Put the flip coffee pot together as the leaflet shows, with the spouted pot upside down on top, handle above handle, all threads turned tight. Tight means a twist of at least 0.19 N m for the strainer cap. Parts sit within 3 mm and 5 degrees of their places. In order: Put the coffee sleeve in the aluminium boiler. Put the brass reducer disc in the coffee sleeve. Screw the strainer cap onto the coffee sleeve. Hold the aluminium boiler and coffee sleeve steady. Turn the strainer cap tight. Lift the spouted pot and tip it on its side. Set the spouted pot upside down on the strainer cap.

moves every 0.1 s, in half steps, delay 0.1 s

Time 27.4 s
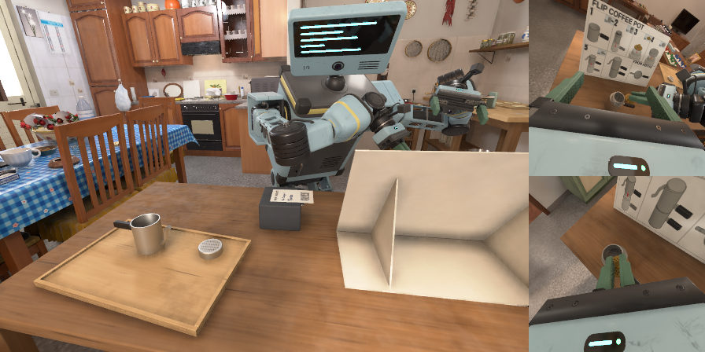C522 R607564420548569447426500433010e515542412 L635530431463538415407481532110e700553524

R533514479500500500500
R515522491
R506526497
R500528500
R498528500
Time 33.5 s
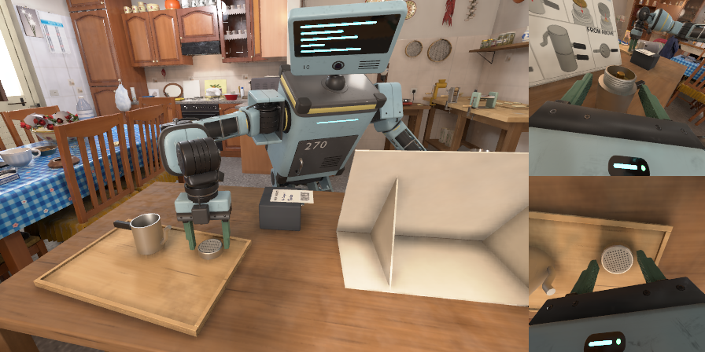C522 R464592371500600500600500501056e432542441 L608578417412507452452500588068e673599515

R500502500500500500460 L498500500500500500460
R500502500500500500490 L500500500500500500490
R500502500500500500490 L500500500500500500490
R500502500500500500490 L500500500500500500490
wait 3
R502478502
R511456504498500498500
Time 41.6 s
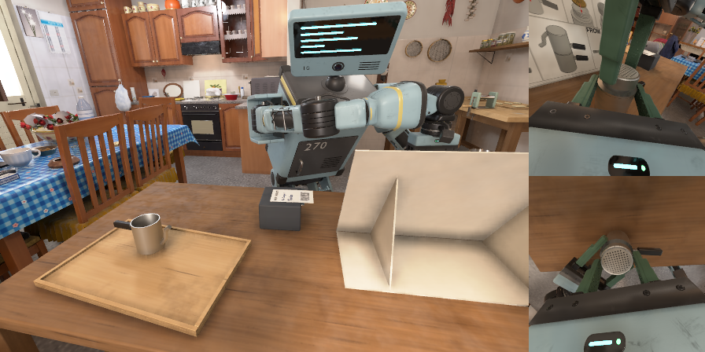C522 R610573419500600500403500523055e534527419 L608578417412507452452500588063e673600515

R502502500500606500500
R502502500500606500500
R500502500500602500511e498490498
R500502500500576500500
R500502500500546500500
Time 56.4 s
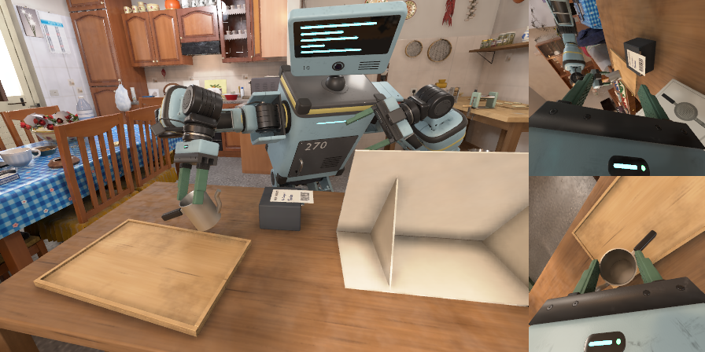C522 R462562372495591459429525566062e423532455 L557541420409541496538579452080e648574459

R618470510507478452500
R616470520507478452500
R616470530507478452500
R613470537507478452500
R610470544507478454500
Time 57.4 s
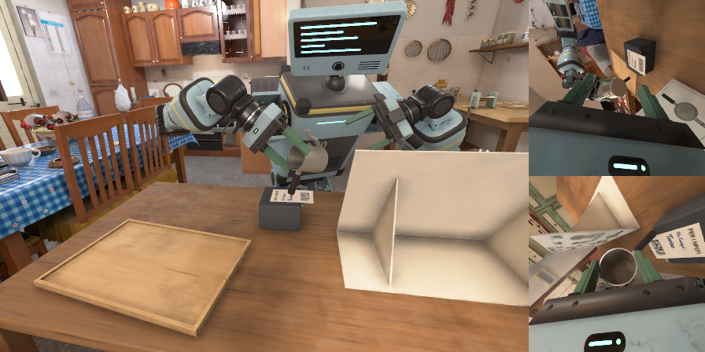C522 R522545392578562488450573548062e426530450 L556541420409541496538579452080e647574459

R576476536505484464500
R552482525503490475500
R527490513502496487500
hold
hold
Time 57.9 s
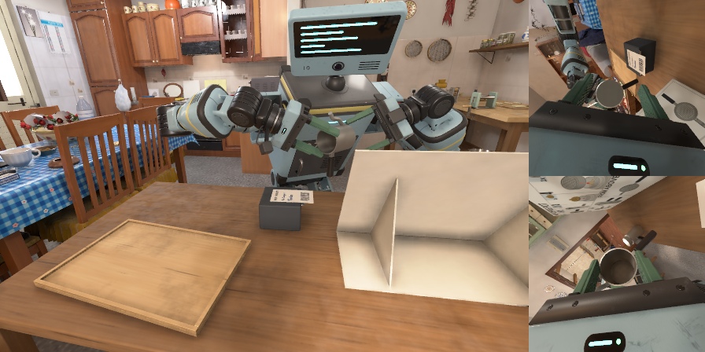C522 R537540399591542498463581546062e428531447 L557541420409541496538579452080e647574459

hold
L482496489498500500500
L463492479
R500500498500500498500 L461494475
L467496478
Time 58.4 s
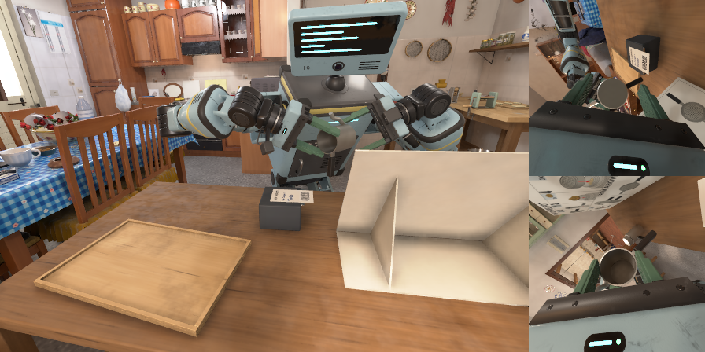C522 R537540399591542498463581546062e427531447 L551539416409541496538579451080e643572456

R500500500 L473498479
L476498482498502500460
L486500489500500500460
L493500495500500500460
L500498500500500500460
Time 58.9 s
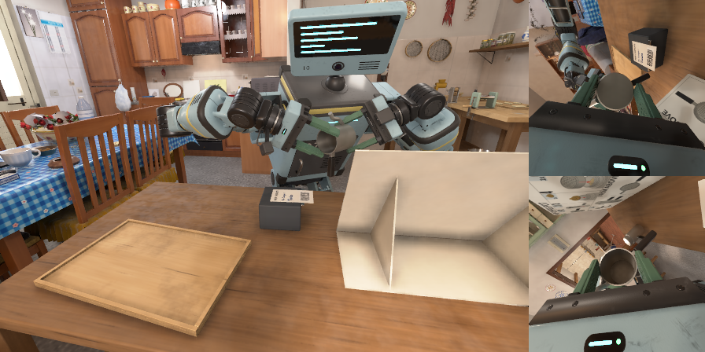C522 R537540399591542498464581546062e427531447 L546539412409541496538578451063e639570453

L500498500500500500490
L500500500500500500490
L500500500500500500490
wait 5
R500500500500500502514
hold
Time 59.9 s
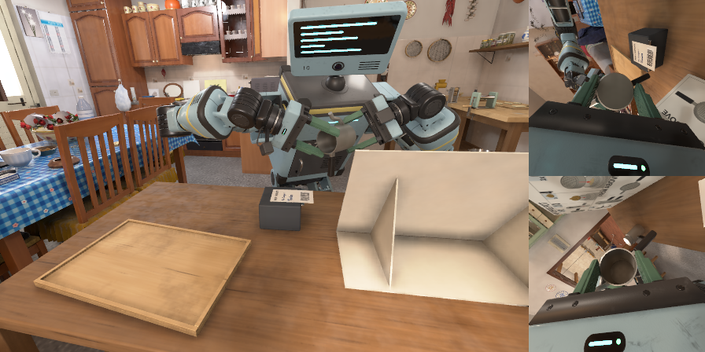C522 R537540399591541498464581546064e427531447 L546539412409541496538578451063e639570453

R500500500500500500500
hold
R491500494
R474500481
R453498466
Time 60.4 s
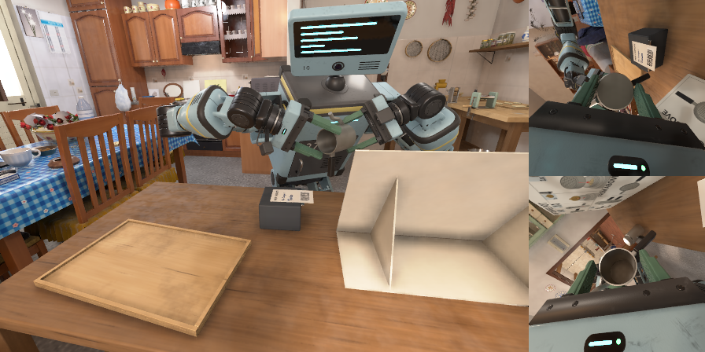C522 R536540398591542498464581546076e427532448 L546539412409541496538578451063e639570453

R435496458
R425492458 L511502502508494500500
R421488462 L534504508524484497500
R431488471 L560508513542472494500
R449490479 L579512517555462491500e557504521
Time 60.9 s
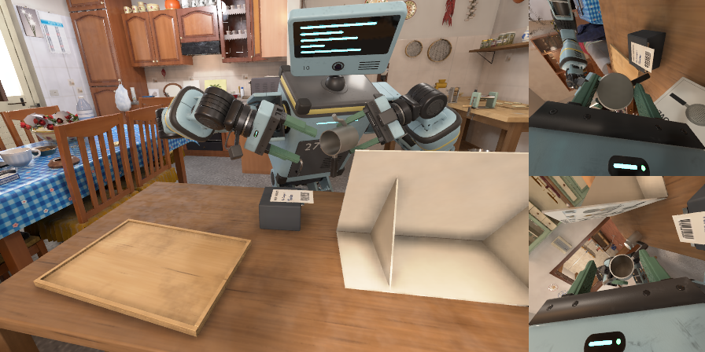C522 R517538387591542498464581546076e425533451 L551540413410543493543583464063e645570456

R469492488 L591514519564456492500
R487496494 L596514520566450491500
L596512520566448493500
L596512520564446496500
L596514520561444498500
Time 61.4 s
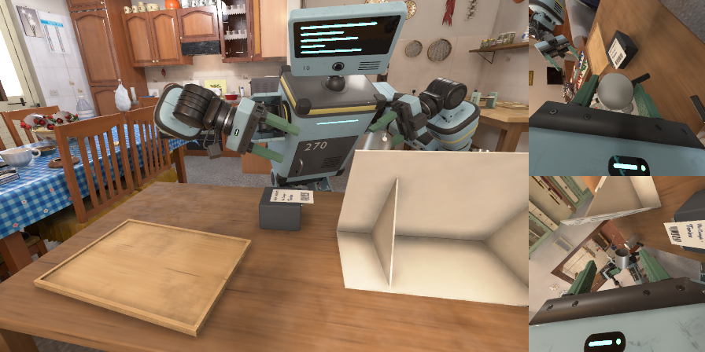C522 R512537385591542498464581546076e425533451 L576543419418555483547580537063e664569465

L596514522559442501500
L598514520559440501500
L598512520558438503500
L596512520554436504500
L596514520552434506500
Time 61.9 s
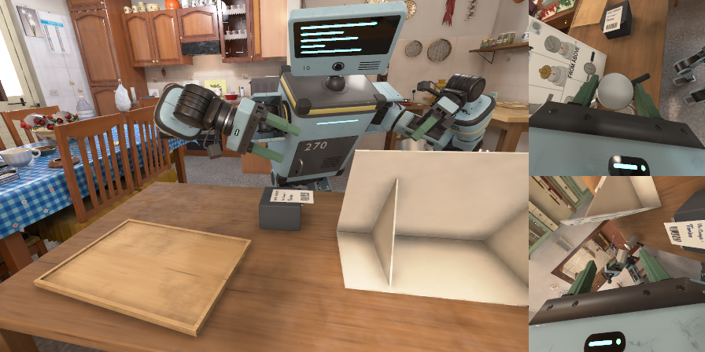C522 R512537385591542498464581546076e425533451 L602547425430566472506545589063e681566481

L596514520551434508500
L591510519545436510500
L576510516536446507500
L557508511527458505500
L536504507517474505500
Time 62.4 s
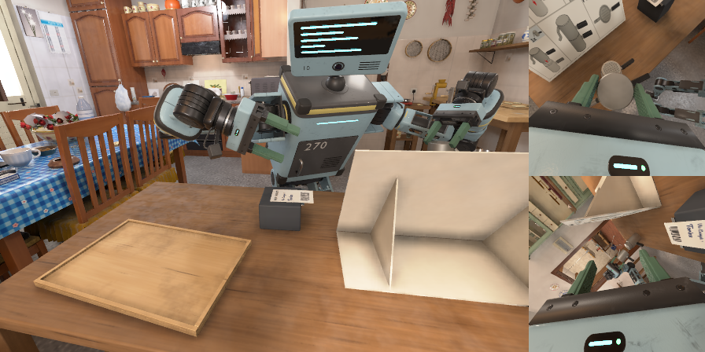C522 R512537385591542498464581546076e425533451 L626550430443573464452506587063e692562498

L515500503507488503500
hold
hold
hold
L500500500
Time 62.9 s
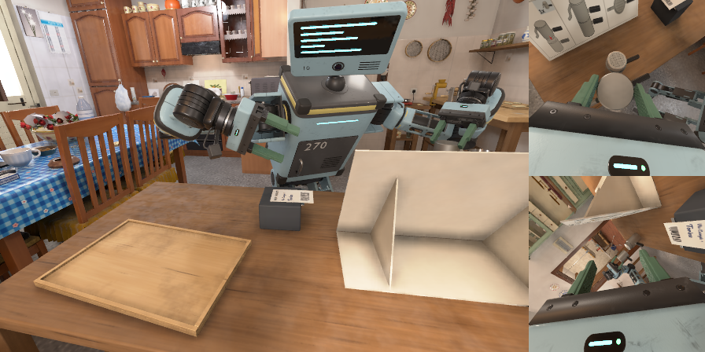C522 R512537385591542498464581546076e425533451 L629550431444574462444500583063e693561500

L491500494
L470500481
L448498465
L432496454
L430496453500498500500
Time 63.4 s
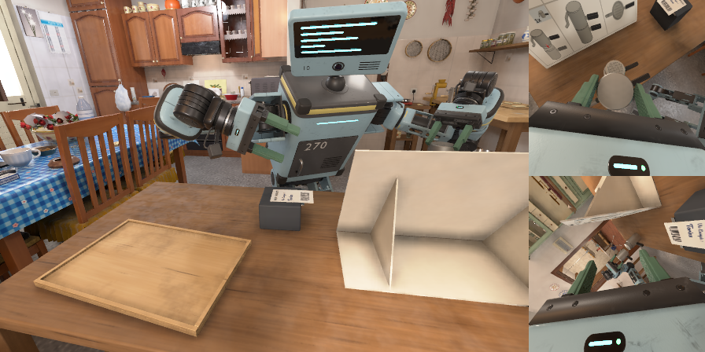C522 R512537385591542498464581546076e425533451 L619550424444574463445500583063e688561488

L436498455
L453504468
L472512483
L488520492
L495524497
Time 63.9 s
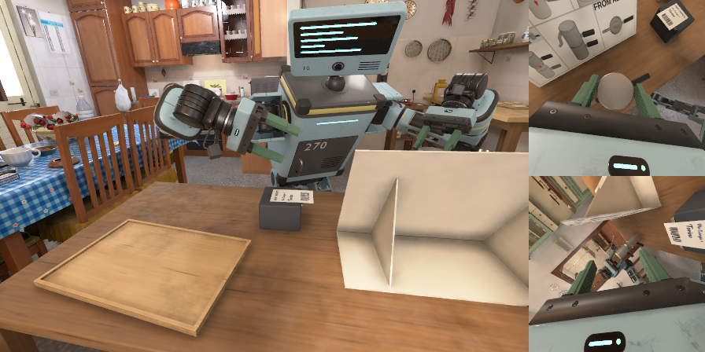C522 R512537385591542498464581546076e425533451 L608552416445574462444500583063e681562479

L500526500
L500526502
L500524500
L500524500
L500518500
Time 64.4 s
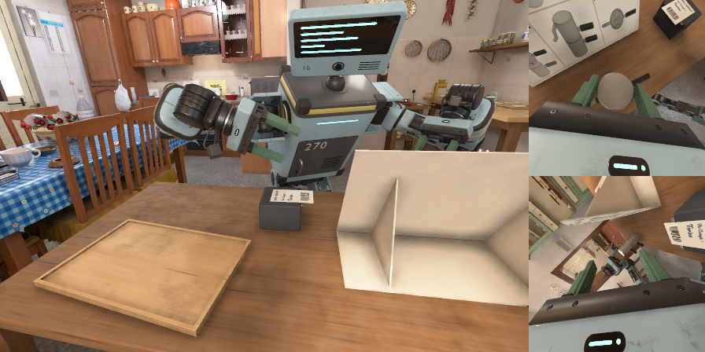C522 R512537385591542498464581546076e425533451 L608559416445574462444501583063e682566481

L502514502
hold
hold
hold
L500514500504500497513
hold
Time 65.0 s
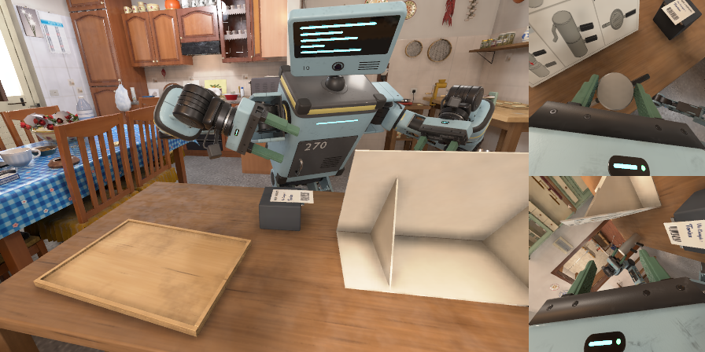C522 R512537385591542498464581546076e425533451 L608559416445574462444501583067e682566482

hold
hold
L502488502
L505468503
L509452506
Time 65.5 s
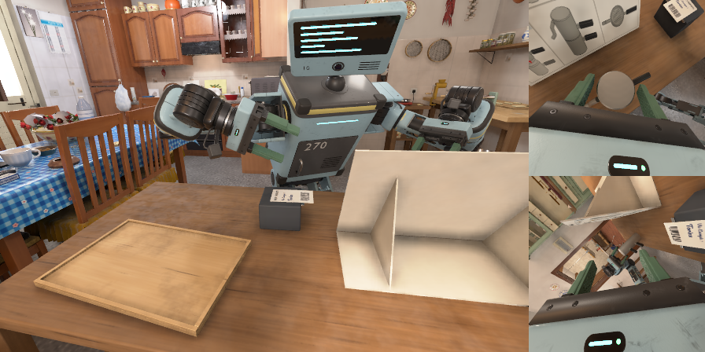C522 R512537385591542498464581546076e425533451 L608558417445575462444500583076e682565481

L516442509
L528438517
L542440526
L552446535
L554450534
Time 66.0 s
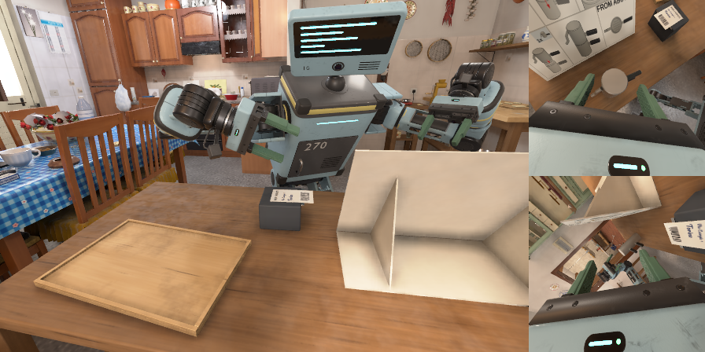C522 R512537385591542498464581546076e425533451 L617542423445575462444500583076e686556483

L547460530
L535470522
L521482512
L507492505
hold
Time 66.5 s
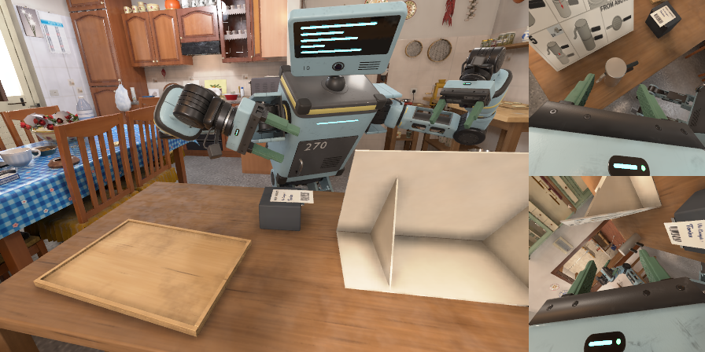C522 R512537385591542498464581546076e425533451 L625535428445575462444500583076e690552487

L500500500
hold
hold
hold
hold
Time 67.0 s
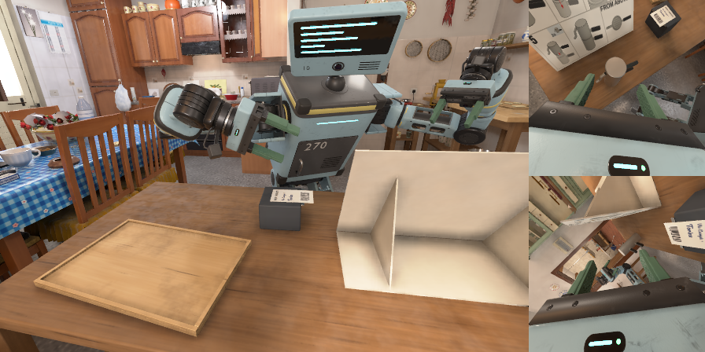C522 R512537385591542498464581546076e425533451 L625535428445575462444500583076e690552487

hold
hold
hold
hold
hold
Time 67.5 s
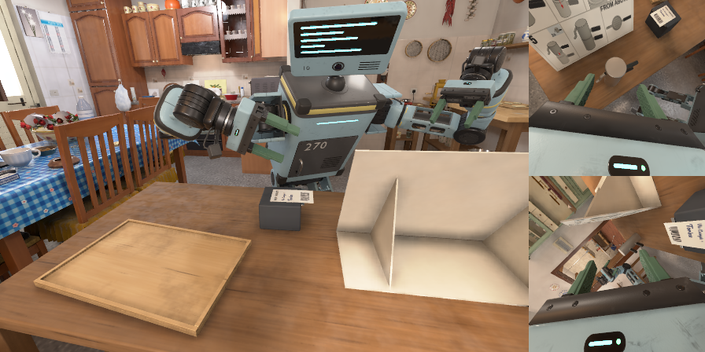C522 R512537385591542498464581546076e425533451 L625535428445575462444500583076e690552487

done
